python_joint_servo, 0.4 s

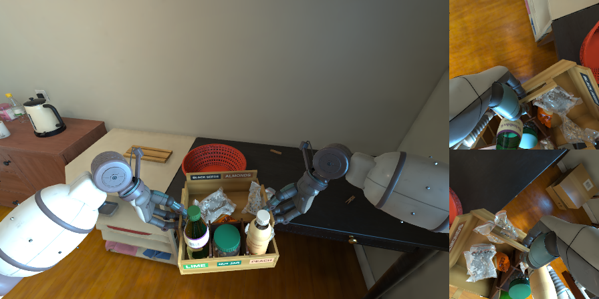R joints 79 51 -80 111 93 -71 132, 573 -64 1003, -21 85 -48, 9 -47 -88, 4, tips 20 52 151, 29 75 154, 6 78 154. L joints 25 49 -14 126 72 -94 145, 518 197 1007, 19 -86 -47, 11 -46 88, 6, tips 21 -49 152, 29 -74 153, 5 -76 153. Torso joints 546. Base. Head 8 36. Camera 146 13 1541, 80 11 -59, 14 -99 0
right.servo_j([1.382, 0.894, -1.391, 1.932, 1.622, -1.247, 2.310])
right.gripper.move(0.004)
right.move_thumb(0.020, 0.052, 0.151)
right.move_index(0.029, 0.075, 0.154)
right.move_middle(0.006, 0.078, 0.154)
left.servo_j([0.432, 0.848, -0.248, 2.203, 1.260, -1.646, 2.537])
left.gripper.move(0.006)
left.move_thumb(0.021, -0.049, 0.152)
left.move_index(0.029, -0.074, 0.153)
left.move_middle(0.005, -0.076, 0.153)
torso.move(0.546)
base.move(0.000, 0.000, 0.000)
head.move(0.141, 0.627)

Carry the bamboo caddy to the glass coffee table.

right.servo_j([1.383, 0.902, -1.386, 1.931, 1.634, -1.251, 2.307])
right.gripper.move(0.000)
right.move_thumb(0.026, 0.078, 0.140)
right.move_index(0.029, 0.054, 0.145)
right.move_middle(0.006, 0.065, 0.149)
left.servo_j([0.424, 0.855, -0.235, 2.206, 1.272, -1.645, 2.537])
left.gripper.move(0.000)
left.move_thumb(0.024, -0.072, 0.143)
left.move_index(0.029, -0.054, 0.145)
left.move_middle(0.006, -0.062, 0.147)
torso.move(0.547)
base.move(-0.004, 0.000, 0.004)
